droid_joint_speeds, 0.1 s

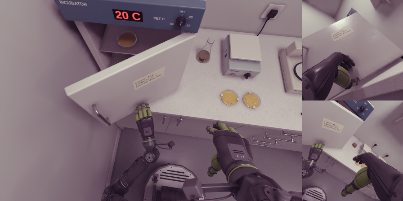R joints 150 10 -81 91 113 -102 85, 291 46 1259, 0 0 -100, 100 0 0, 96, tips 15 -12 123, 21 106 124, 4 106 125, -13 107 122, -28 104 102. L joints -2 30 -21 132 117 54 -109, 480 266 964, 89 30 -34, -32 -11 -94, 40, tips 15 -19 124, 21 -74 125, 4 -75 125, -13 -75 121, -27 -77 109. Torso joints 341. Camera 233 199 1716, 37 6 -93, 14 -99 -1

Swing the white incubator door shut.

[0.00, 0.00, 0.00, 0.00, 0.00, 0.00, 0.00, 0.00, 0.000, 0.000, 0.000, 0.000, 0.000, 0.000, 0.000, 0.000, 0.000, 0.000, 0.000, 0.000, 0.000, 0.000, 0.000, 0.41, 0.50, 0.24, -0.23, 1.27, -0.05, -0.29, 0.58, 0.000, 0.000, 0.000, 0.000, 0.000, 0.000, 0.000, 0.000, 0.000, 0.000, 0.000, 0.000, 0.000, 0.000, 0.000, 0.000]
